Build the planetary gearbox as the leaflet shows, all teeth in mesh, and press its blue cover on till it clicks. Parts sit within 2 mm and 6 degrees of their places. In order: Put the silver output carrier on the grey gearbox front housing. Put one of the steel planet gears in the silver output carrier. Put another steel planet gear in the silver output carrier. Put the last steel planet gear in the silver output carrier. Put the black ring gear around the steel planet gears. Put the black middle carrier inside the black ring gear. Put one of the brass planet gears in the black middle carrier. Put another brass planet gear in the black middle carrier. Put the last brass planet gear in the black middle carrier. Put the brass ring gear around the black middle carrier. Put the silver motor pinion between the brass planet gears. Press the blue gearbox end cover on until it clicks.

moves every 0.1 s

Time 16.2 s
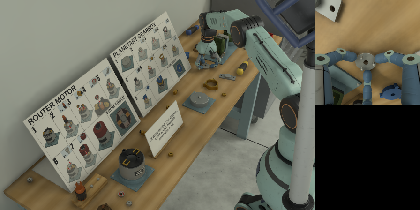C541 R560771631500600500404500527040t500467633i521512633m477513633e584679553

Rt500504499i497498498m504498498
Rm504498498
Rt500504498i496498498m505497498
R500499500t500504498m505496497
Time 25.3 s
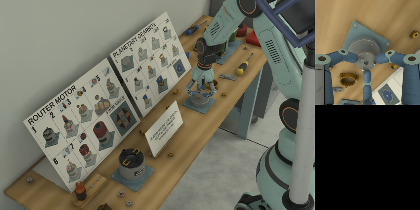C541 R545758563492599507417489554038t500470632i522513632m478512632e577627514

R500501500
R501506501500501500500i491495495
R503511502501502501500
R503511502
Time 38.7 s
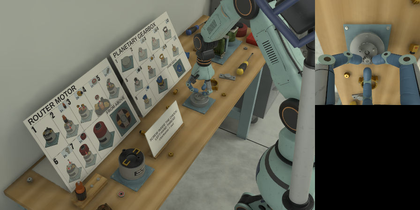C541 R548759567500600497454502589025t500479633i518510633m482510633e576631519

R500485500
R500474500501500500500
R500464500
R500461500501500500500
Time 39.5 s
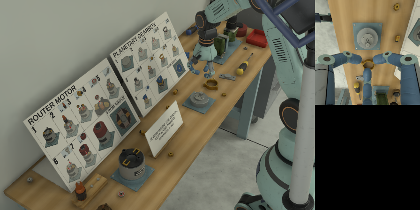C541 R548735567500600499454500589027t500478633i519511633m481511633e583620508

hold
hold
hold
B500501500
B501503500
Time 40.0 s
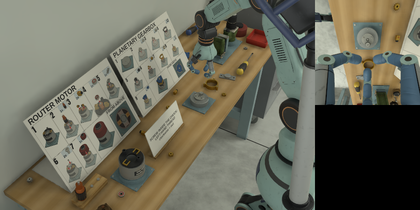C541 R548735567500600499454501589027t500478633i519511633m481511633e583620508

B501507500
B502511500
B503514500
B504517500
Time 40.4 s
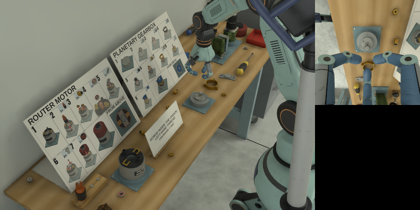C541 R545735564500600499454501589027t500478633i519511633m481511633e580620504

B504520500
B504523500
B505527500
B506529500
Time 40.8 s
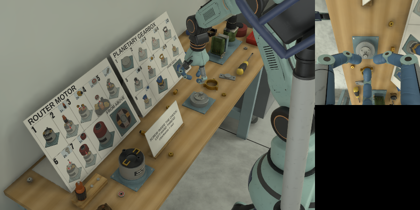C541 R540735557500600499454501589027t500478633i519511633m481511633e573620497

B506531500
B506532499
B507535499
B507536500
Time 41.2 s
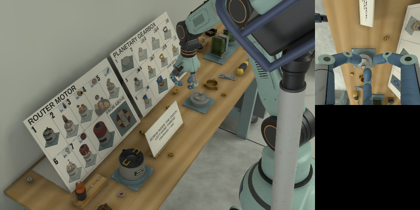C541 R530735547500600499454501589027t500478633i519511633m481511633e563620487

B508537500
B508538500
B508539500
B507539500
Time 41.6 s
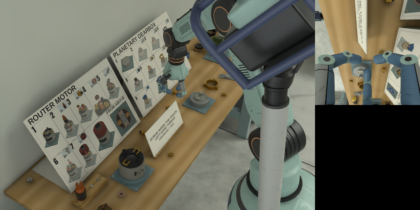C541 R517735534500600499454501589027t500478633i519511633m481511633e551620474

B507539500
B508538500
B508537500
B507535500
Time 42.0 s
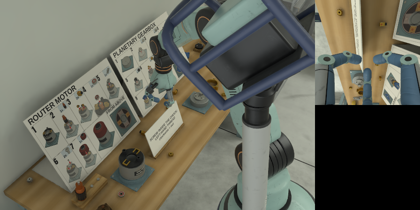C541 R505735521500600499454501589027t500478633i519511633m481511633e539620462

B507534500
B506533500
B506530499
B506528499
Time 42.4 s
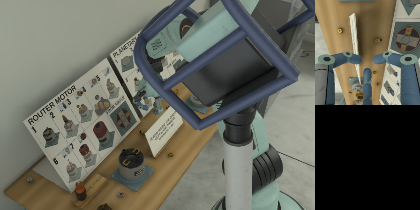C541 R495735510500600499454501589027t500478633i519511633m481511633e529620451

B505525500
B504522500
B504519500
B503517500
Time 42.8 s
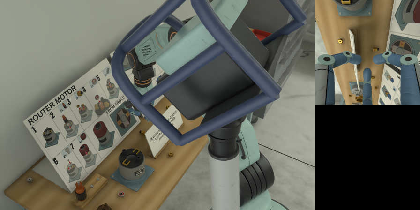C541 R489735504500600500454501589027t500478633i519511633m481511633e522620444

B502514500
B502509500
B502506500
hold
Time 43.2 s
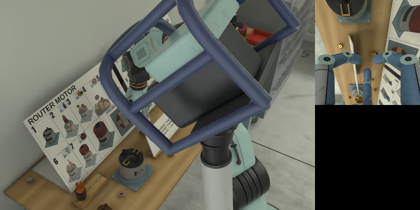C541 R485735500500600499454501589027t500478633i519511633m481511633e519620440

hold
hold
R495500494500499500500t500501500
R488500486501497500500t500503499i497498498m503498498
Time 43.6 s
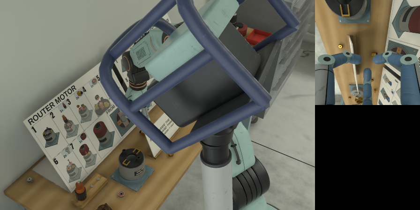C541 R484735499500600499454501589027t500478633i519511633m481511633e519620440

R479500476502495500500t500501500i499500500m501500500
R473500467502494499500t500502499i497499499m503499499
R468500462502493499500t500500501i500500501m500500501
R466500460502492500500
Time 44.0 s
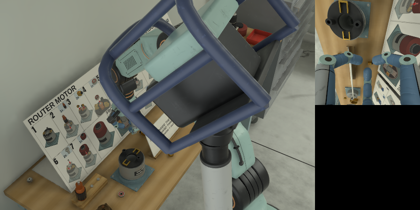C541 R473735486501600503446498584022t500481632i516510632m484510632e516618433

R465500458503491500500
R466500459503492500500
R465500458502492500500
R464500458502492499500
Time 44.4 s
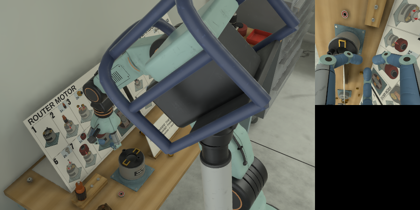C541 R457735468501600508436495577023t500480633i517510633m483510633e512617426

R464500458502492499500
R465500459502492500500
R466500460502492500500
R465500459502492500500
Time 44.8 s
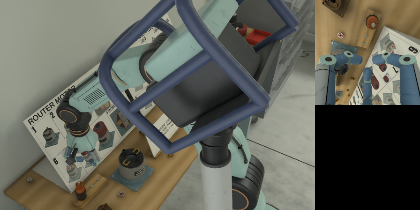C541 R442735450502599512427493568023t500480633i517510633m483510633e505619420

R464501459502491500500
R463503461502491500500
R460505465502492500500
R457509471502492500500
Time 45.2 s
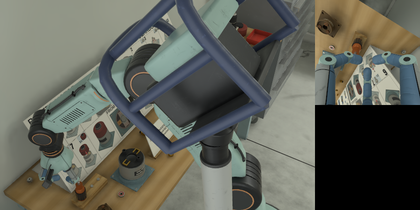C541 R425736433501599516419491558023t500480633i517510633m483510633e495624414

R455515484502494500500
R456520497501496500500
R459523509
R465524519
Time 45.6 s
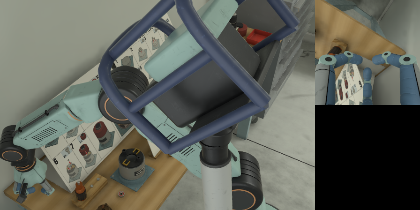C541 R406744430501598517415492552023t500480633i517510633m483510633e480638413

R469525527
R472525531
R473525532
R476523531
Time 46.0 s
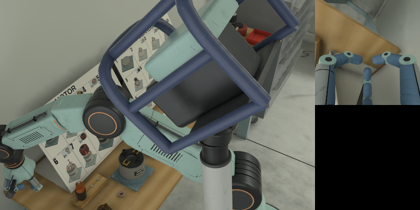C541 R393754442501599517415492552023t500480633i517510633m483510633e470655418

R482518524
R488512516
R494506508
hold
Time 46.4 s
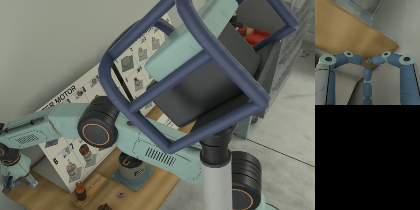C541 R388760450500599517415491552023t500480633i517510633m483510633e466666422

hold
hold
R500504506500499500500
R500510512500498500500
